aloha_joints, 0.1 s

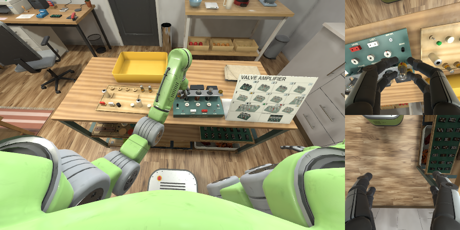R joints 71 -13 74 55 112 157 39, 217 -594 868, 0 0 -100, 100 3 0, 126, tips 18 -74 147, 18 74 147, -18 74 147, -18 -74 147. L joints -25 17 52 58 103 163 27, 562 -16 952, 17 -2 -99, 22 98 2, 18, tips 19 17 147, 18 -17 147, -18 -17 147, -18 17 146. Torso joints 645. Base. Camera 101 1 1476, 52 2 -86, 4 -100 0
[-0.441, 0.304, 0.900, 1.020, 1.796, 2.851, 0.473, 0.14, 0.019, 0.017, 0.147, 0.018, -0.017, 0.147, -0.018, -0.017, 0.147, -0.018, 0.017, 0.146, 1.239, -0.219, 1.288, 0.964, 1.950, 2.747, 0.680, 1.00, 0.018, -0.074, 0.147, 0.018, 0.074, 0.147, -0.018, 0.074, 0.147, -0.018, -0.074, 0.147, 0.645, 0.000, 0.000, 0.000]

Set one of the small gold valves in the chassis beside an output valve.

[-0.521, 0.380, 0.700, 1.123, 1.857, 2.777, 0.618, 0.14, 0.019, 0.017, 0.147, 0.018, -0.017, 0.146, -0.018, -0.007, 0.143, -0.018, 0.007, 0.143, 1.240, -0.221, 1.290, 0.963, 1.950, 2.748, 0.679, 1.00, 0.018, -0.074, 0.147, 0.018, 0.074, 0.147, -0.018, 0.074, 0.147, -0.018, -0.074, 0.147, 0.645, 0.000, 0.000, 0.000]
